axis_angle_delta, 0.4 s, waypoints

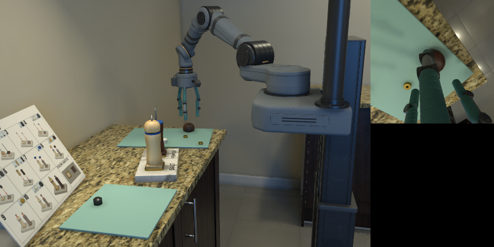R 517 -386 90, -1 1 -100, 5 -100 -1, 77. Base. Camera 35 1196 512, 29 -92 -27, -96 -29 -4

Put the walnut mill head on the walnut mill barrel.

position: 0.2 -0.8 -5.4; rotation: -0.76 -0.65 -0.03 0.7
base: 0.0 0.0 0.0
